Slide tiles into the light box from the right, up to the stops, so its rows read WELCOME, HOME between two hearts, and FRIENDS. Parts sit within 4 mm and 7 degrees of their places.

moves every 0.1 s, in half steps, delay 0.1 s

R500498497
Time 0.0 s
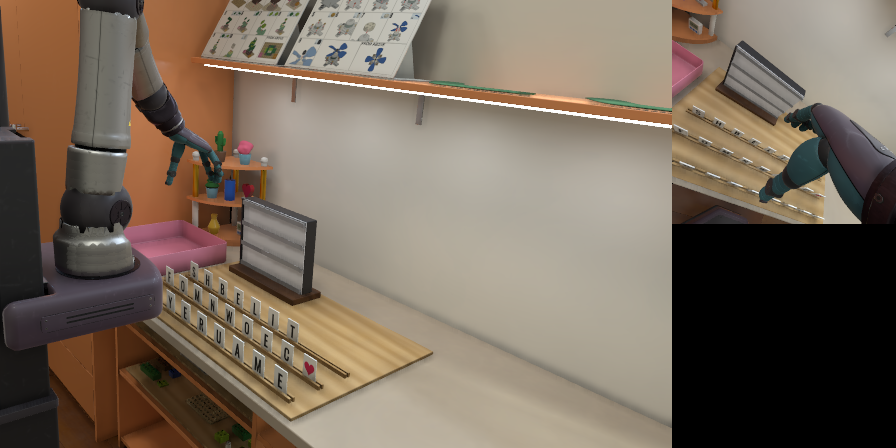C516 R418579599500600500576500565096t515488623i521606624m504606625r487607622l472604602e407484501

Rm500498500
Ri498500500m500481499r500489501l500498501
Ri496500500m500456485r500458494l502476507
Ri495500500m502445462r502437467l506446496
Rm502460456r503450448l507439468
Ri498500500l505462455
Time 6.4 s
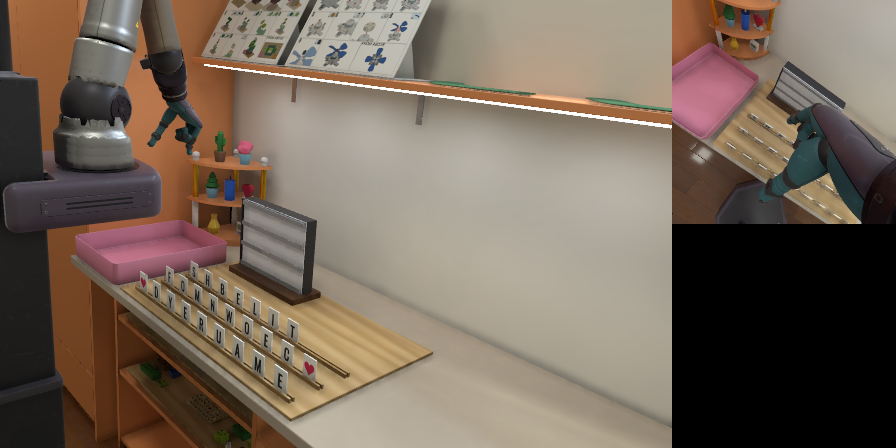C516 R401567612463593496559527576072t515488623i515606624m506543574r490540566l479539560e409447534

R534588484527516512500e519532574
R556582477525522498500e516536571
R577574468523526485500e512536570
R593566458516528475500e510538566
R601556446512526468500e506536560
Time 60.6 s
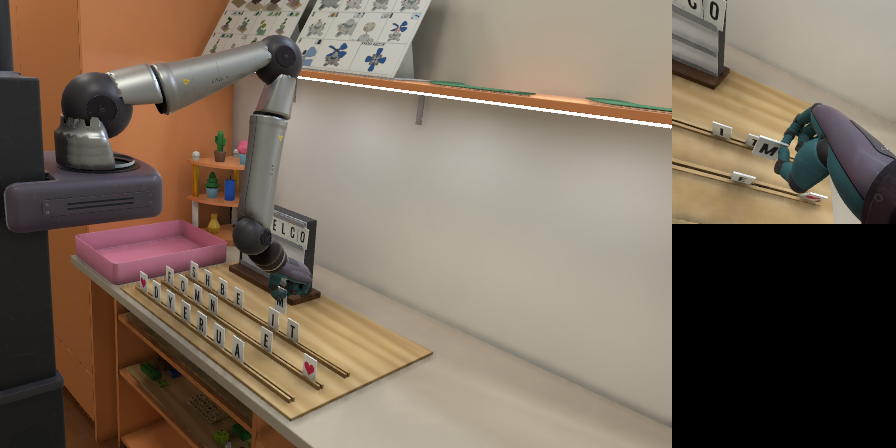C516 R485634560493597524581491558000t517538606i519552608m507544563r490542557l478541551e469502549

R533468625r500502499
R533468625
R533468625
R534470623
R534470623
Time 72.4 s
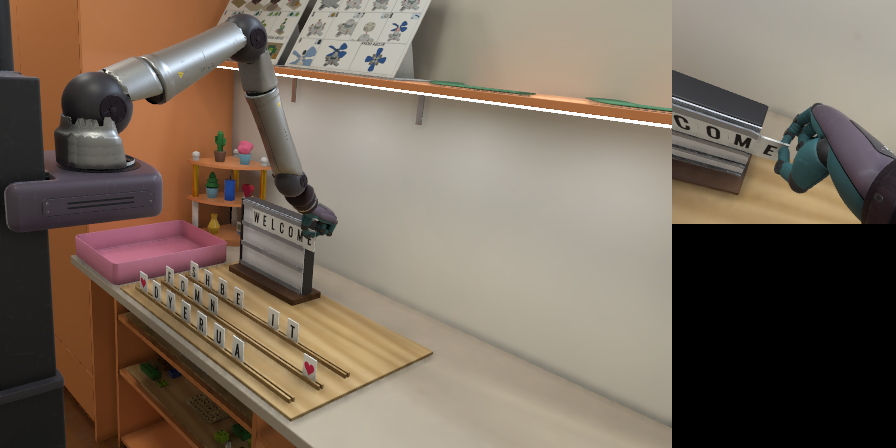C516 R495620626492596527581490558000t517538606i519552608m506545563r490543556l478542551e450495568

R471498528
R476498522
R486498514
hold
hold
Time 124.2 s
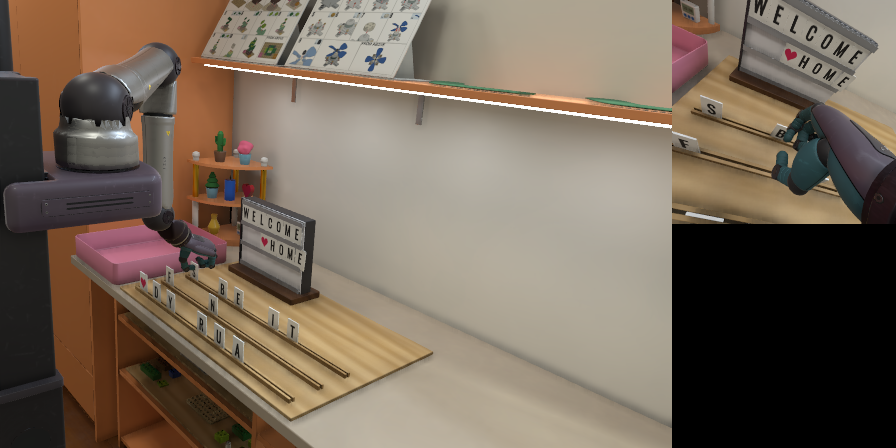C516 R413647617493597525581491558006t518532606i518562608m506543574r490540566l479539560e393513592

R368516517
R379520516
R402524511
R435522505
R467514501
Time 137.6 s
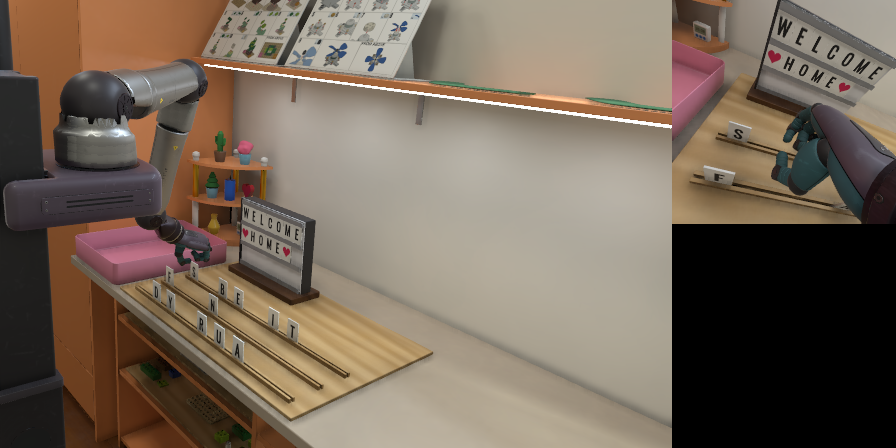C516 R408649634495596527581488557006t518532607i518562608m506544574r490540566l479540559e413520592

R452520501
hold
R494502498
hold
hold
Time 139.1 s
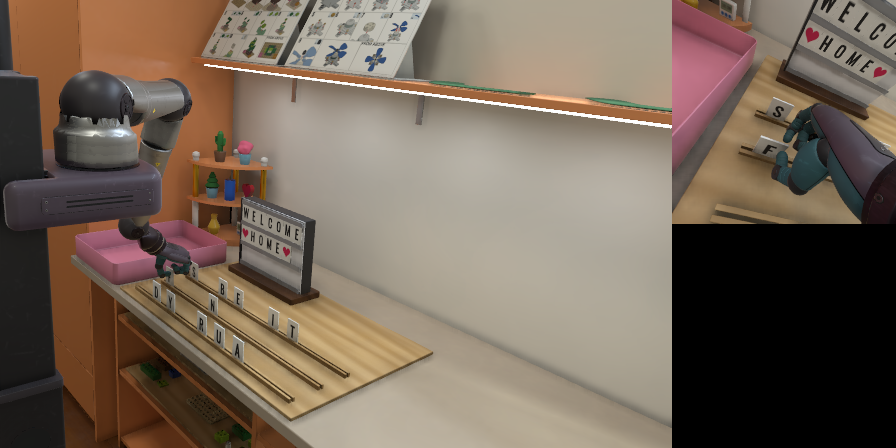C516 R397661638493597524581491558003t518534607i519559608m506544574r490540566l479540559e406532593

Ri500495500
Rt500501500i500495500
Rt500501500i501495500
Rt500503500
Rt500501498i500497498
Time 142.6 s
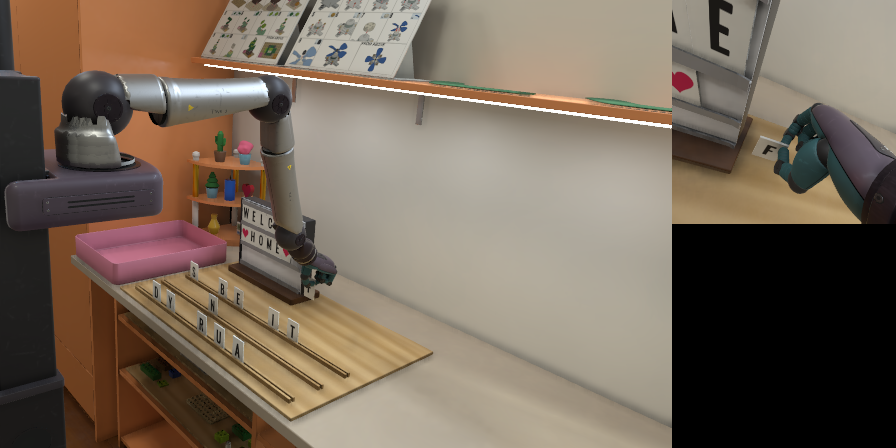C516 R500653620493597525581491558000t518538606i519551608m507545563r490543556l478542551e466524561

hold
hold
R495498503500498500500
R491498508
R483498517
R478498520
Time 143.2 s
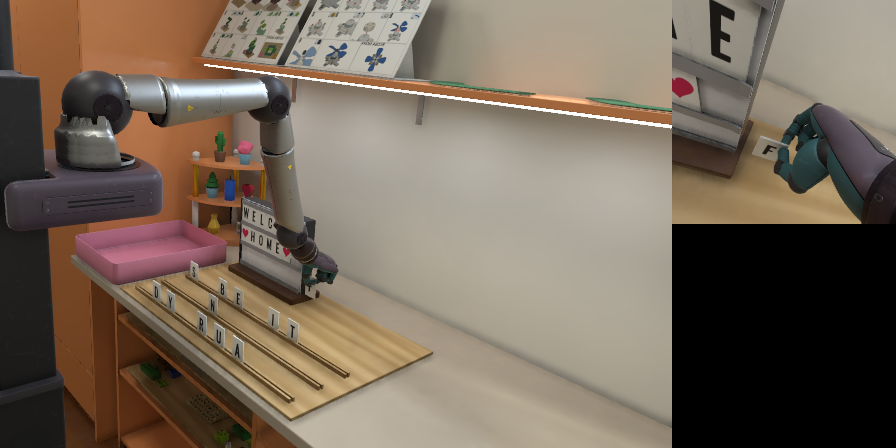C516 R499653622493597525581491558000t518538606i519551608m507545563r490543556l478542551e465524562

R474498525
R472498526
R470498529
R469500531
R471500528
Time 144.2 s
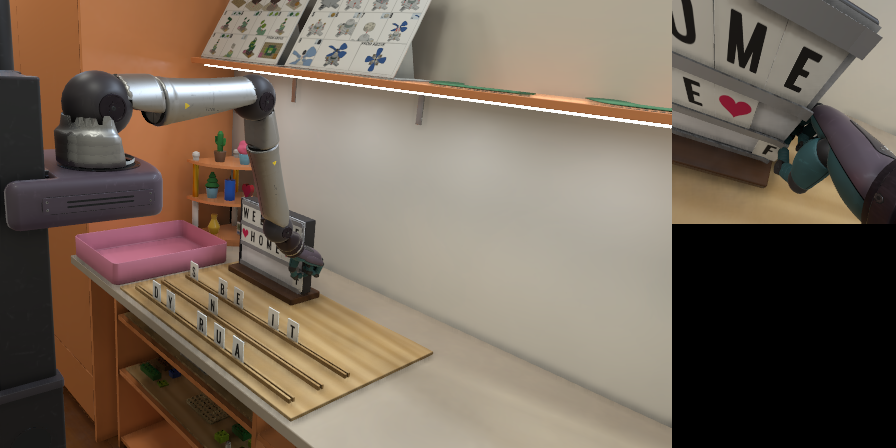C516 R490653632493597525581491558000t518538606i519551608m507545563r490543556l478542551e457525571

Rt501508496i501492495
Rt500500499i500499500
Rt500497500i499502500
Rt499495500i497504500
Rt500492500i498511499m500499503r500499502l500499501
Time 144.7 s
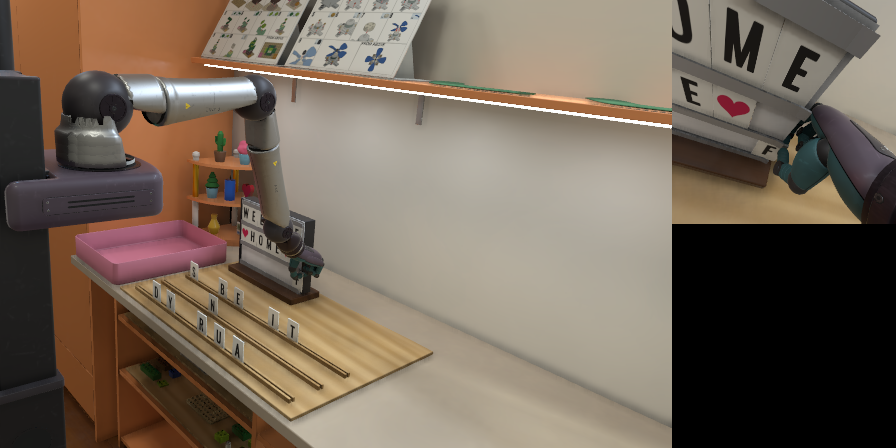C516 R490653632493597525581491558000t518535606i520553608m507545563r490543556l478542551e457525571

Rt500494500i498512499m500500506r500496504l500500503
Rt500499500i498509499m500499507r500499505l500499504
Ri499502500m500500506r500499503
R509498486i500498500m500500505r500501504l501497504
R526496467l501498503
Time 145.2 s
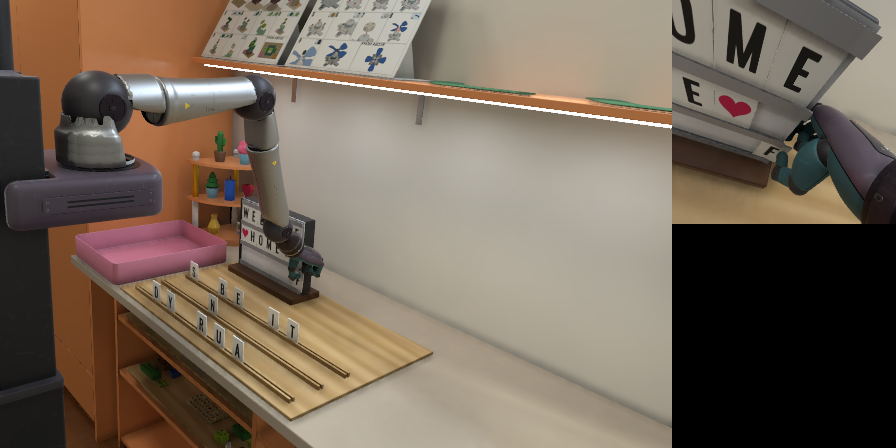C516 R490653631493597525581491558007t518532606i518563607m507544572r490541561l478540556e457525571

R527494444r500501503l501499503
R505494426r500500502
R467494415m500500501l500500502
R434494408r500499501l500500501
R415492402r500499501
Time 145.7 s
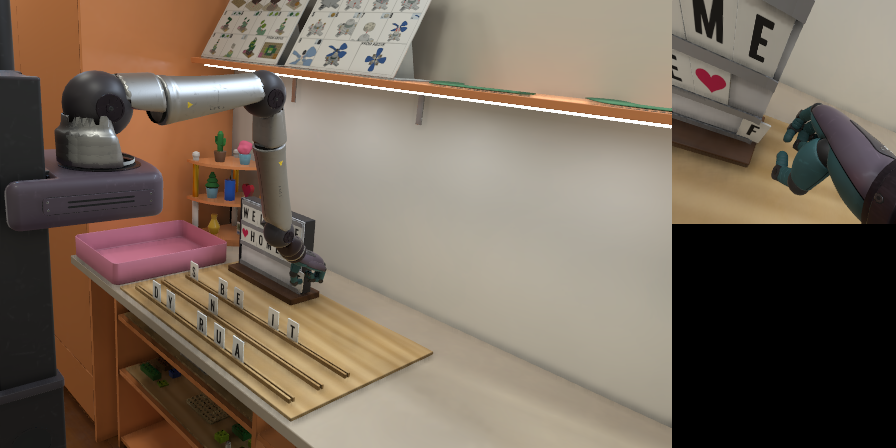C516 R488652617493597525581490558006t517532606i518562607m507544574r490541565l479539560e463520564

R406494400
R405494401
R405496401
R405494401
R405494401
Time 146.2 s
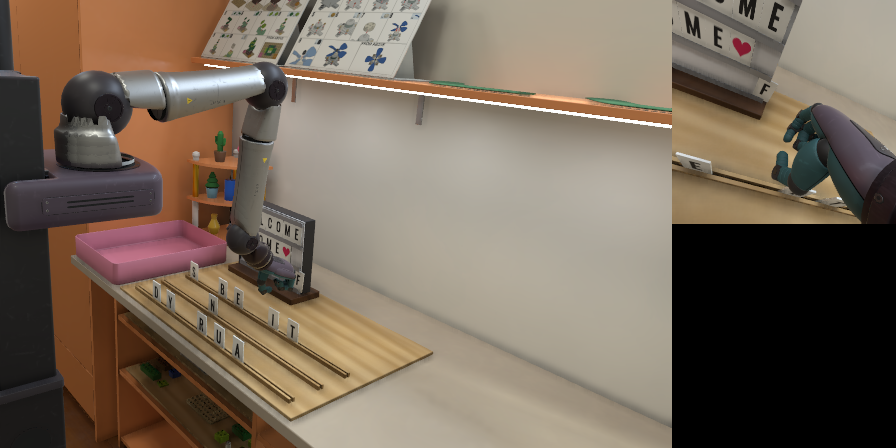C516 R468651596493597525581490558006t517532606i518562607m507544574r490540566l479539560e464518563

R405496401
R405496401
R405498401
R407500403
R415506412
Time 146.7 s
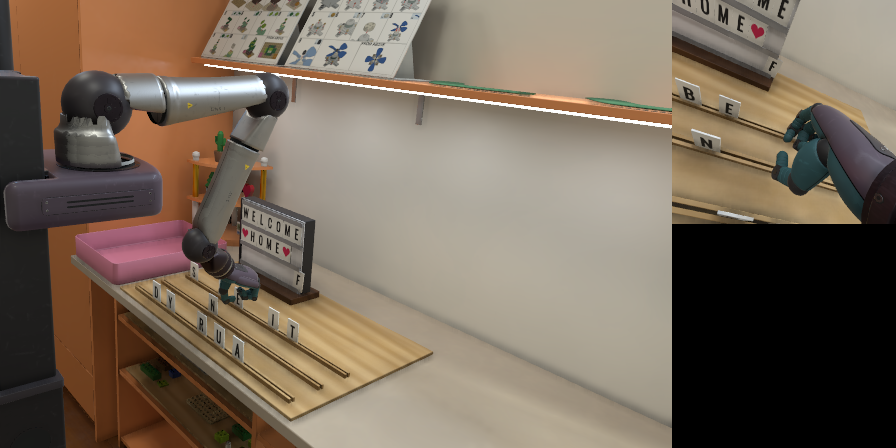C516 R448650575493597525581490558006t517532606i518562607m507544574r490540566l479539560e465526562

R429514426
R452516449
R475512471
hold
hold
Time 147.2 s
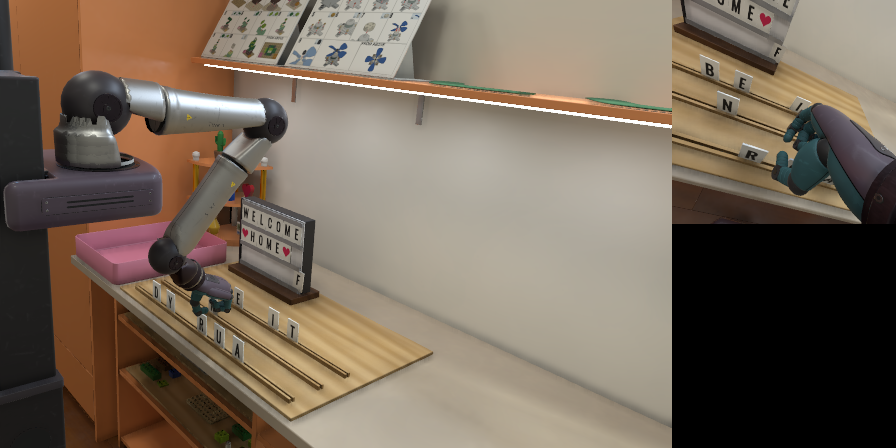C516 R438652565493597525581491558006t517532606i518562607m507544574r490540566l479539560e465536562

hold
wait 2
R491516508
R483534517498500499500
R479550522
R483550517
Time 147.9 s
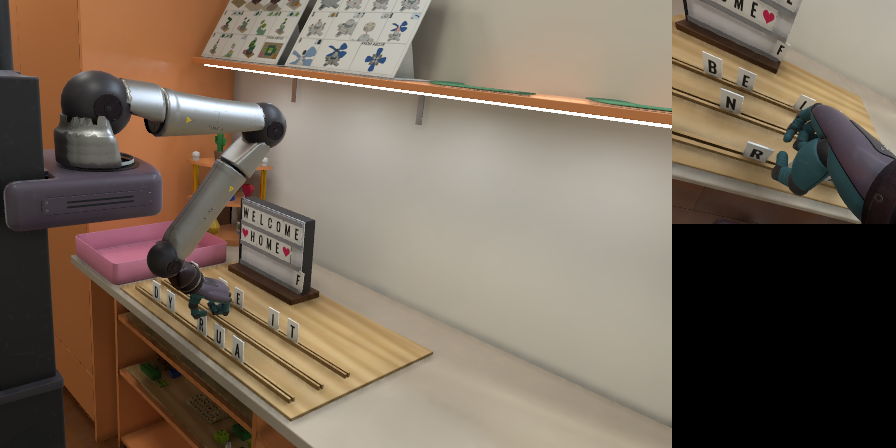C516 R437657567494597524581491558006t517532606i518562607m507544574r490540566l479539560e463541563

R491536508
hold
hold
Rt500505500i500496500
hold
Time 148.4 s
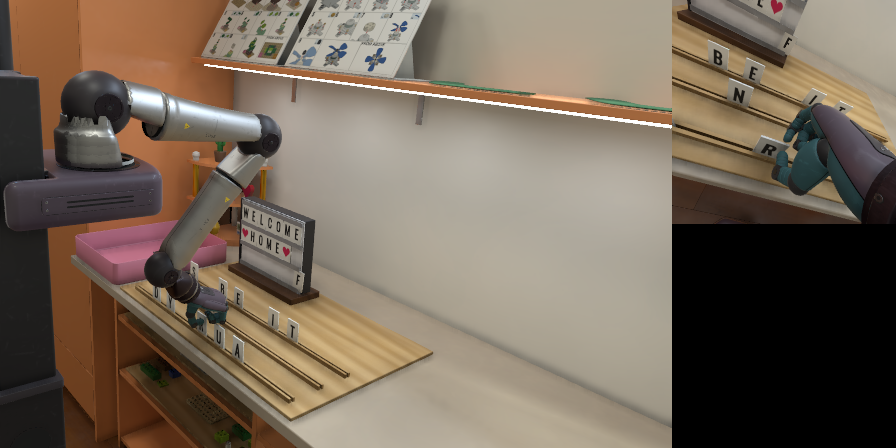C516 R435662568494597524581491558005t517533606i518561607m507544574r490540566l479539560e462545563

Ri500496500
Ri500495500
Rt500501500
Rt500501500i501495500
Rt500496500i501495500
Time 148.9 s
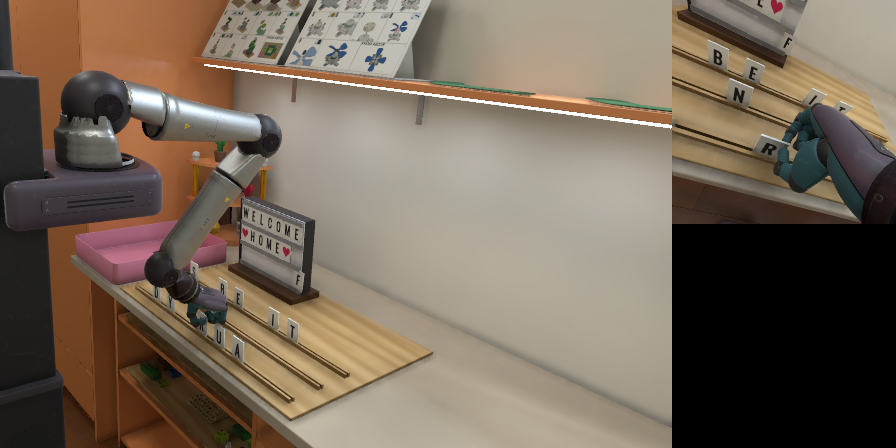C516 R435662568494597524581491558000t517537606i519555608m507544574r490540566l479539560e462545563

Rt501502498i501496498m500500499l500500499
Rt501510494i501492494m500500497r500500497l500500498
Rt502516491i503489491l501500497
R498494499i503488492m500500497r500500497
R498468499t502515492i503487491m500500497r500500497l501501497
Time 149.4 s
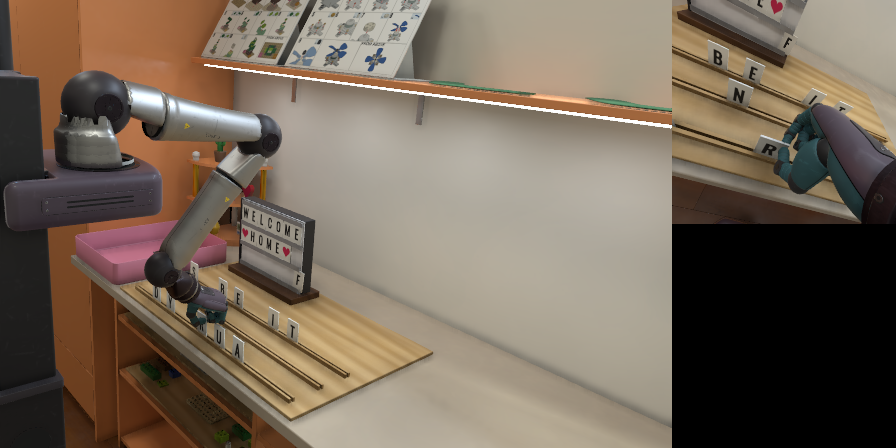C516 R435662568494597524581491558000t518537605i519552607m507544571r490540563l479539557e462545563

R502438501m500500497
R514406509t502516491m500500497r500500497l500501498
R530394520i503486490m500500497r500500497l500500498
R559414542
R586446562t502515491m500500497r500501498l500501498
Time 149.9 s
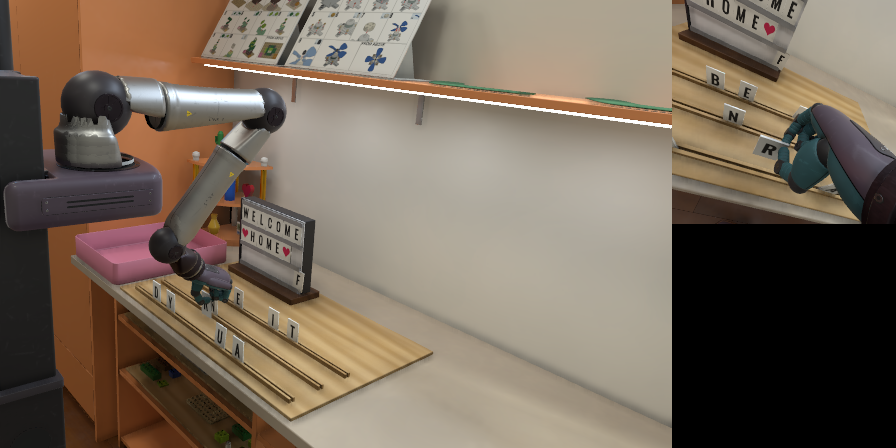C516 R440645572494597524581491558000t518538606i519552607m507544566r491540559l479540553e464525563

R606478576
R613492583
R613498583m500501498r499501499l500501499
R615502584
R613512583
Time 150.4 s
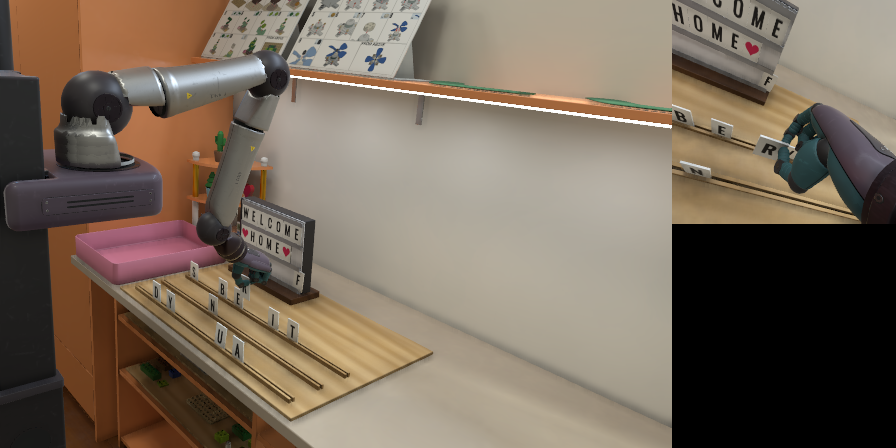C516 R463642590493597524581491559000t518538606i519552607m507545563r490542557l478542551e465510560

R610524580r500501499
R607538578500502500500
R604546578
R605542583
R601532585
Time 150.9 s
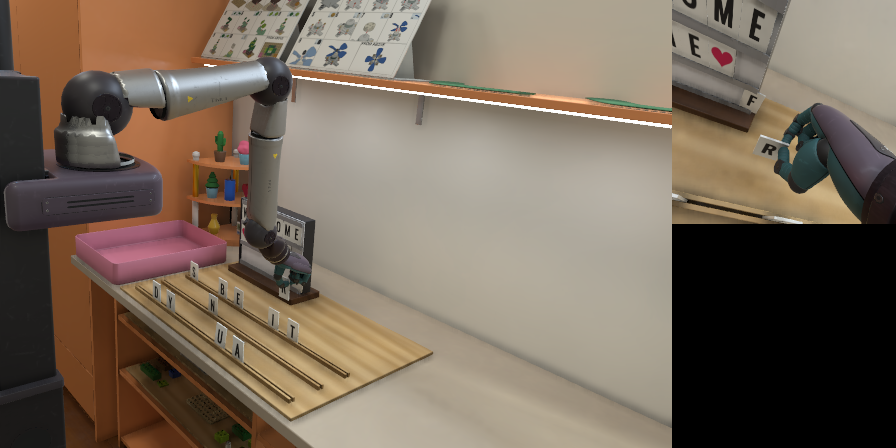C516 R486650608493597524581491558000t518538606i519552607m507545563r490543556l478542551e466517559

R586516578
R566506564
R539500541
hold
hold
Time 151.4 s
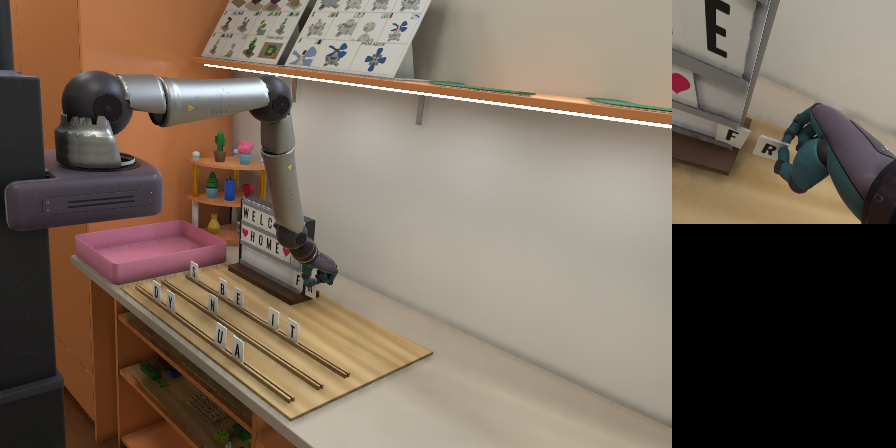C516 R500653620493597524581491558000t518538606i519552607m507545563r490543556l478542551e466524560

R500498497501500498500
hold
hold
R493502502503500503500
R489502507506498505500
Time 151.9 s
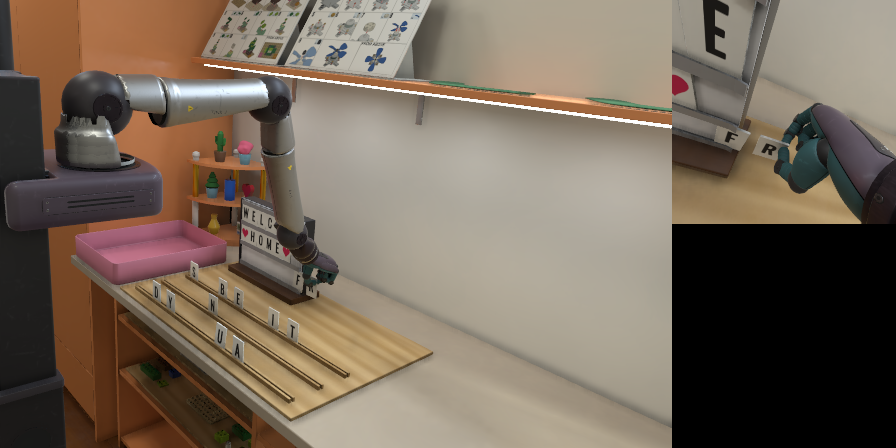C516 R500653621494597525581491558000t518538606i519552607m507545563r490543556l478542551e466525560

R483502514
R480500520
R474498525
R472498526
R470498529
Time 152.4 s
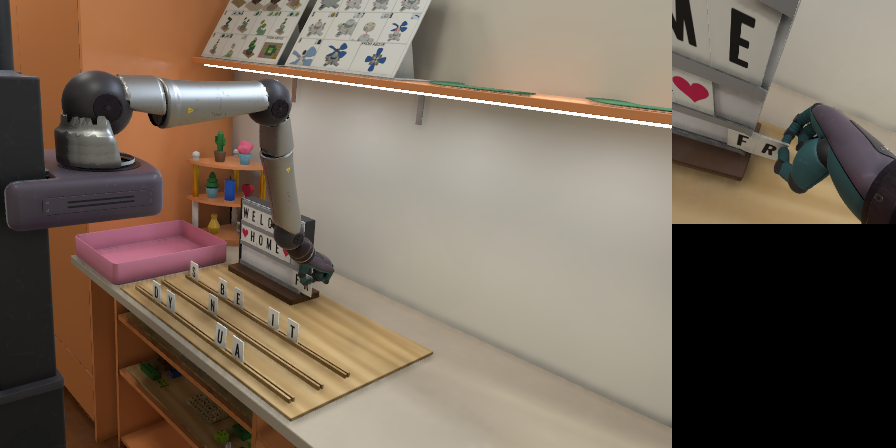C516 R495653625491596527581491558000t518538606i519552607m507545563r490543556l478542551e465526562

R470498532
R471498531
R477498525
R484498513
hold
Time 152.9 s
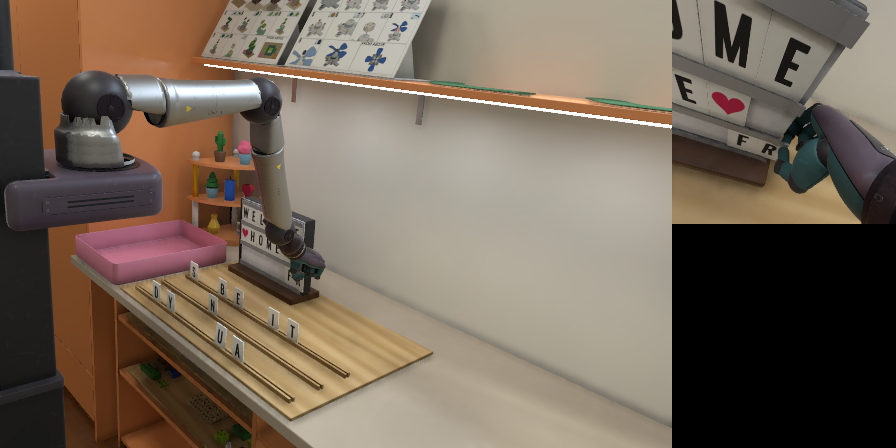C516 R490653631491596527581491558000t518538606i519552607m507545563r490543556l478542551e460526568

R498498499
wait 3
Rt501512494i502489493
Rt500504498i500496498
Rt500499500i500501500
Rt500496500i500503500
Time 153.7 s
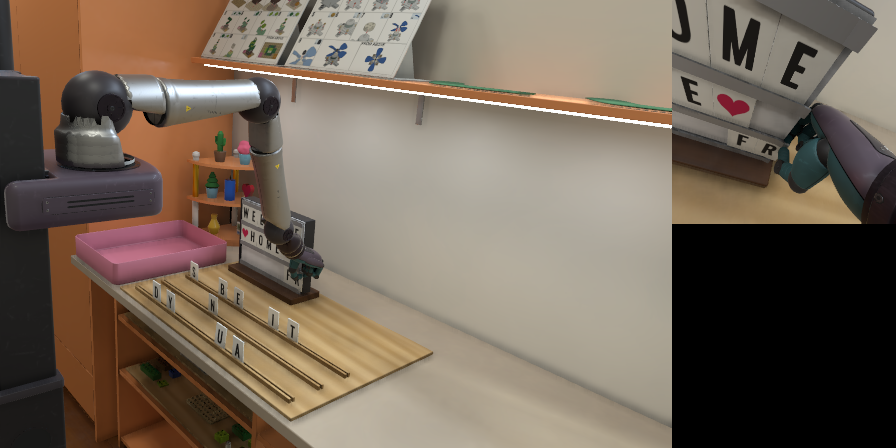C516 R489653632491596527581491558000t517538606i519552608m507545563r490543556l478542551e460526568

Rt500494500i500505500
Rt500492502i499509500m500499505r500500503l501498502
Rt500497500i499507500m500499506r500499504l501497503
Rm499500506r500498507l500498506
R502498494m499500506r500499504
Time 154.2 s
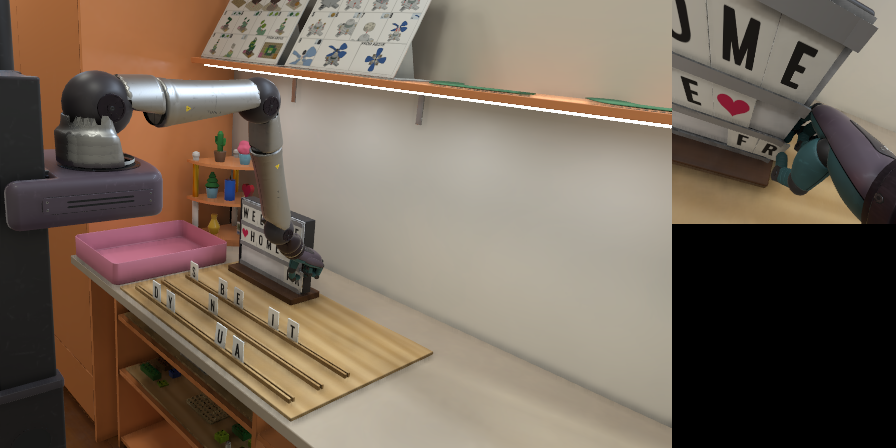C516 R489653632491596527581491558007t517531606i518562608m507544569r490541561l479539555e460526568

R517496477m500500505r500500503l500500503
R530494455m500500502r500500502l501500502
R528492424m500500502r500500502
R509490400r500500502l500500502
R484490382498500499500l500500501
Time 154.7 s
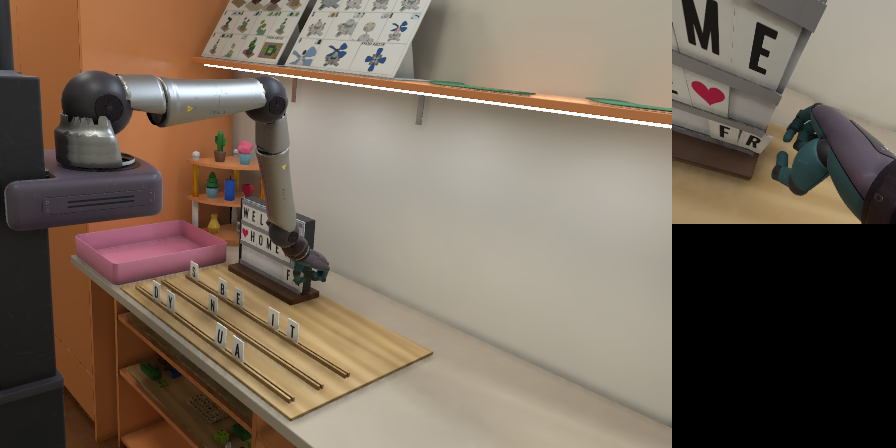C516 R494652621492596527581491558006t517532606i518562608m506544574r490541565l479539559e466523561

R467488375r500499501
R458488373497500497500e522468461
R457490372e521476463
R457494372e522484458
R458498376497502500500e526492454
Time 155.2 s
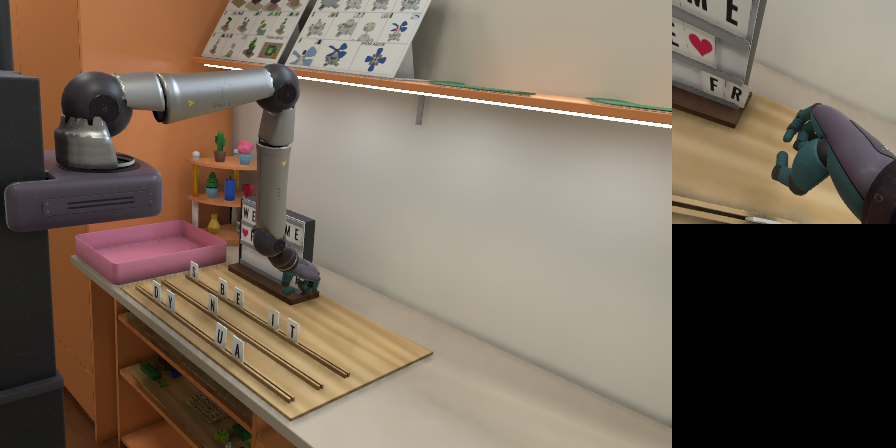C516 R486650594493596525581490558006t517532606i518562608m506544574r490540566l479539559e472517552

R464506394e524506460
R472512419e520516467
R482514450e511516483
hold
hold
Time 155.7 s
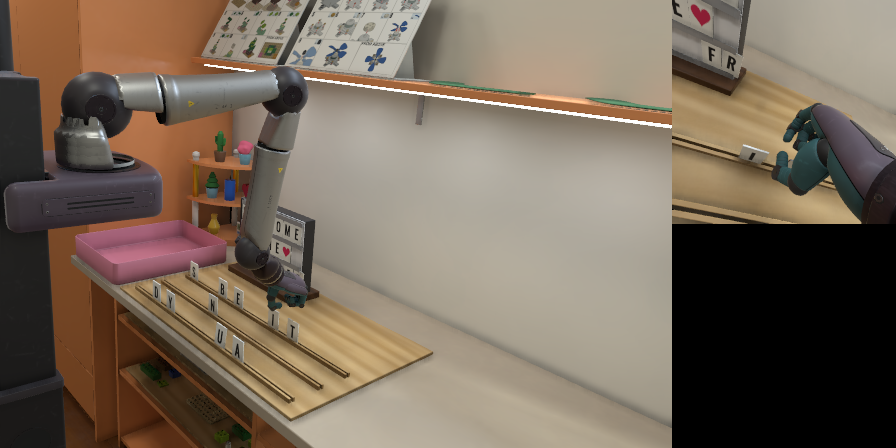C516 R481652578493597524581491558006t517532606i518562608m506544574r490540566l479539559e475519545

hold
hold
R491516508
R485534518501498498500
R479550522
R485548518
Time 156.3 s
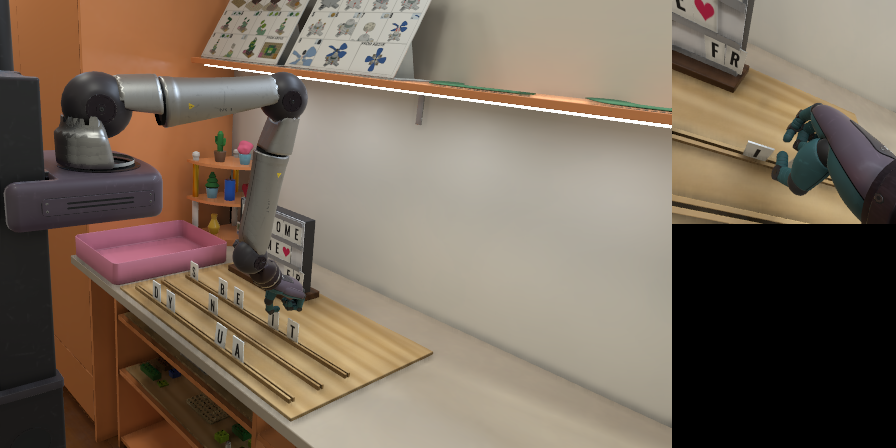C516 R479657581493597525581491558006t517532606i518562608m506544574r490540566l479539559e475524548

R489534509
hold
hold
Rt500505500i500495500
hold
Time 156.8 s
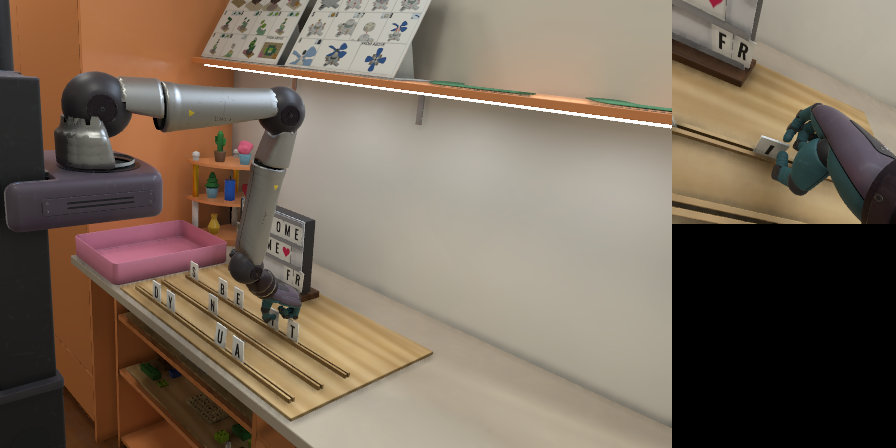C516 R478662582494597525581491558005t517533606i518561608m506544574r490540566l479539559e474529549

Ri500495500
Ri501495500
Ri501495500
Rt500501501i501495500
Rt500500499i500498499
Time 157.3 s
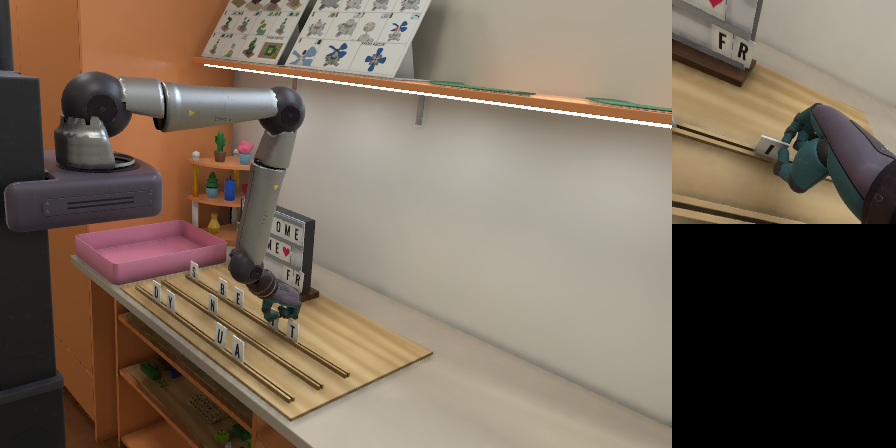C516 R478661582494597525581491558000t517537606i519553608m506544574r490540566l479539559e474529549

Rt501506496i501493495m500500498r500500498l500501498
Rt502512492i502488491m500500497r500500497l501500497
Rt502514492i503487491m500500497r500500497l501500497
R498496499m500500497r500500497l501501498
R500476500t502515491i503486491m500500497r500500497l501501498
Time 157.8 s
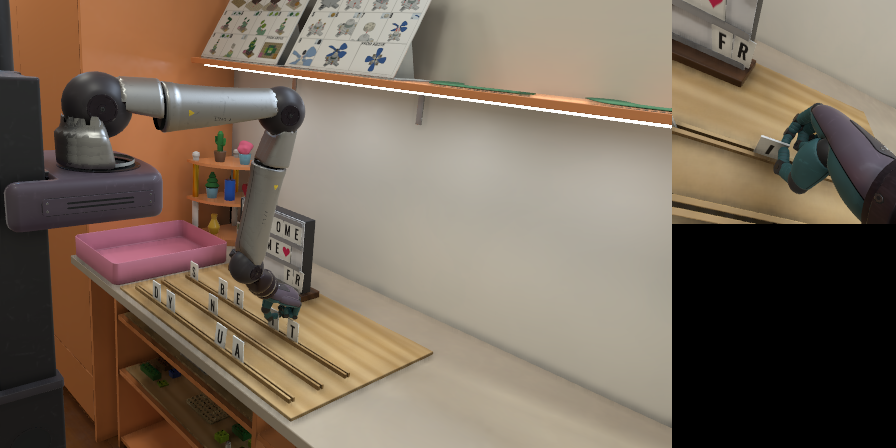C516 R478661582493597525581491558000t518538605i519552607m506544570r490540562l479539556e474529549

R502454504m500500497r500500497l500500498
R513442522m500500497r500500497l500500498
R525446545
R543466573m500500497r500501497l500501498
R553484592
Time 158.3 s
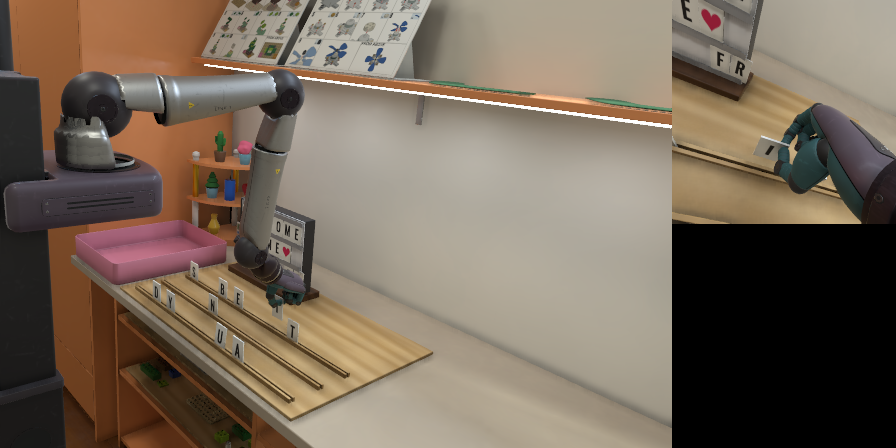C516 R481652588494597525581490558000t518538606i519552608m506544566r490540558l479540553e473519551

R558498604m500500497l500501498
R561502607500502500500m500501498r499501499
R560502606
R558502602
R549500588r500502499
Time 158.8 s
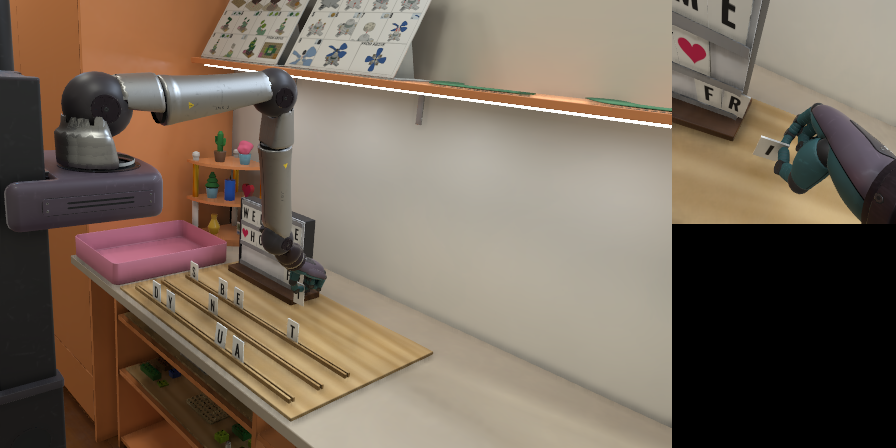C516 R494653611493597524581491558000t518538606i519552608m506545563r490541557l478541551e468521558

R540500568
R522500539
R511498517
hold
R500498497
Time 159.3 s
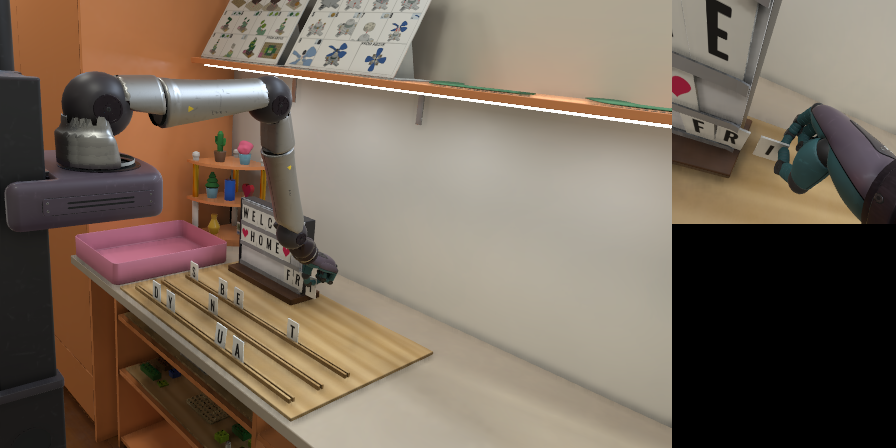C516 R499653621494597525581491558000t518538606i519552608m506545563r490543556l478541551e466524561

hold
hold
R496500502503498503500
R492500506506498502500
R486500514506498502500
R478500520
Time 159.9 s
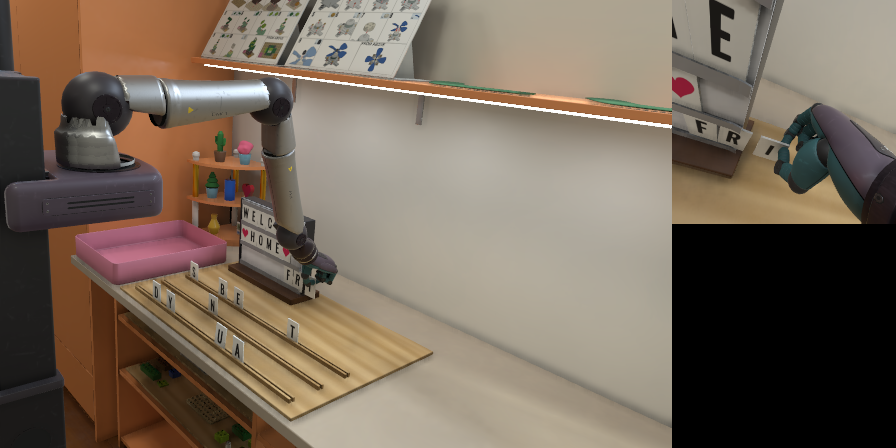C516 R498653622492596527581490558000t518538606i519552608m506545563r490543556l478541551e467525559

R474498525
R471498528
R471498531
R471498531
R471498528
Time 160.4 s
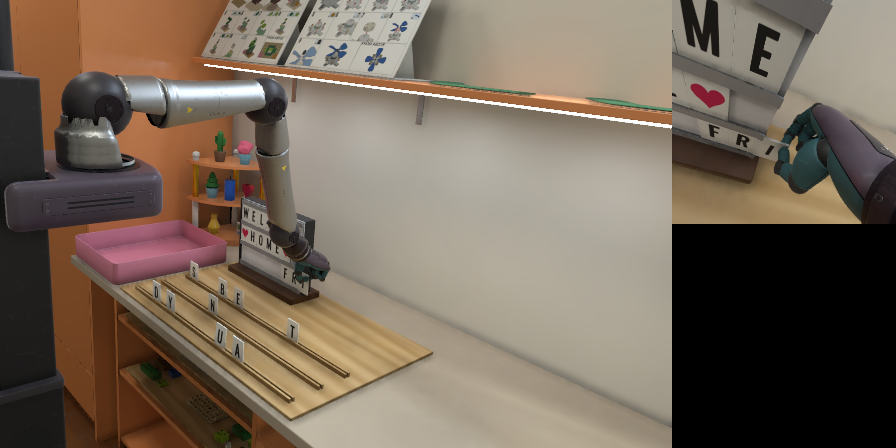C516 R492653628492596527581490558000t518538606i519552608m506545563r490543556l478541551e463526565

R476498522
R486498514
hold
R498498499
hold
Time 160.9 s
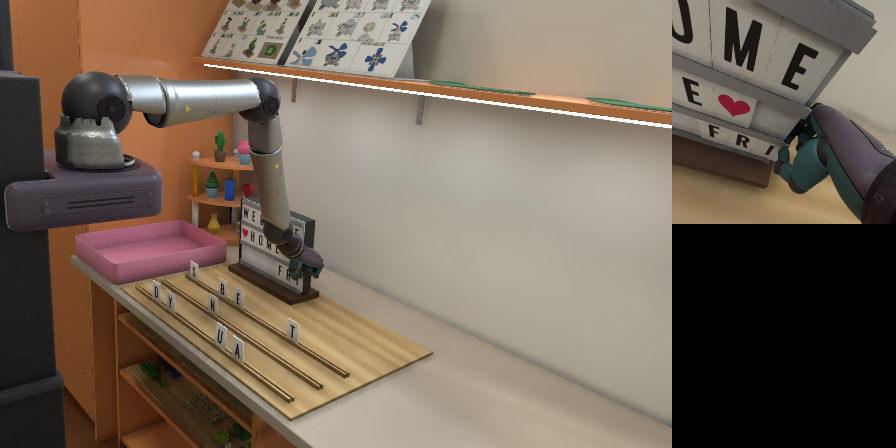C516 R489653632492596527581490558000t518538606i519552608m506545563r490543556l478541551e460526568

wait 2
Rt501512493i502489493
Rt501504498i501496498
Rt500499500i500501500
Rt500496500i499503500
Rt500494501i499505500
Rt500492501i498510500m500499505r500498504l500500503
Rt500497501i499508500m500497505r500499504l500499503
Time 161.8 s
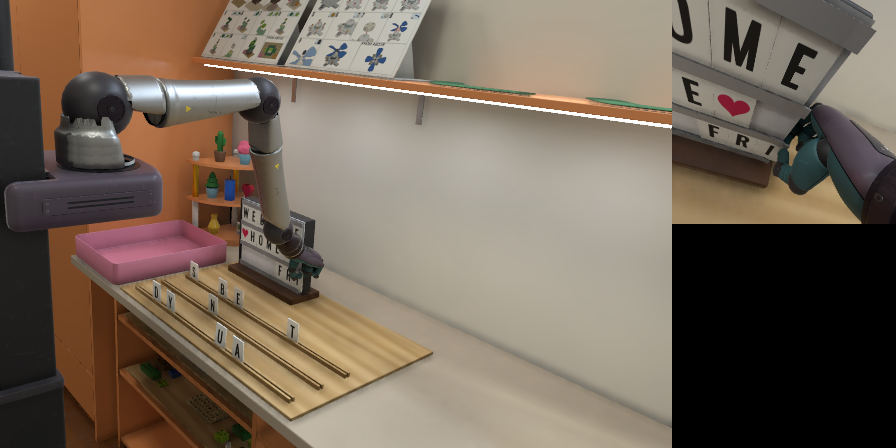C516 R489653632492596527581490558002t518533606i519556608m506545563r490543556l478541551e460526568

Ri499504500m500498507r500498507l501498506
R502498494t500502500i500501500m500500506
R517496477m500501505r500500503l500500503
R528494458r500500502l500500502
R516490438m500501502r500500502l500500502
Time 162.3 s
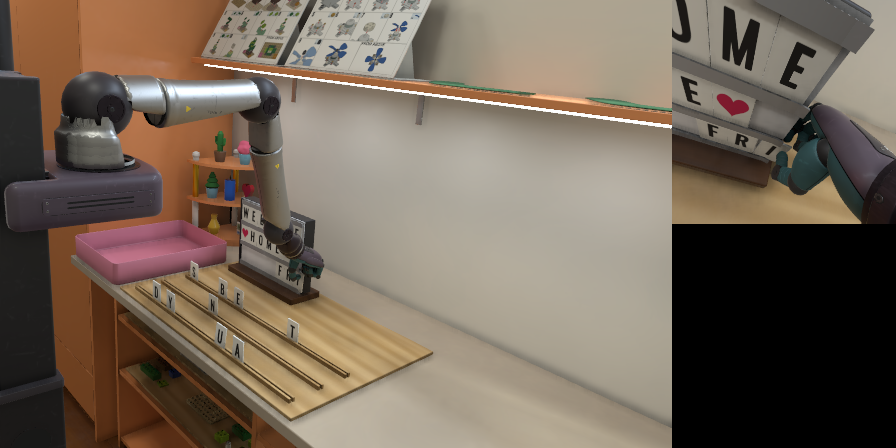C516 R491653630492596527581490558006t518532607i518562608m507543573r490541563l478540558e462525566

R485488427498500499500
R444484421r500500501
R414482422496500499500
R393482425
R383486437496502499500
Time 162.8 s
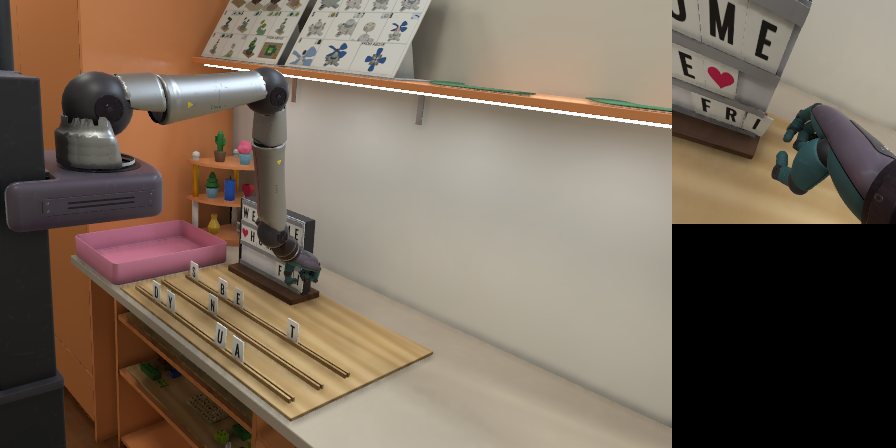C516 R483650615493596526581490558006t518532607i518562608m507544574r490541565l478539559e463517563

R376494455
R374502469
R392514482
R417524487
R452522491
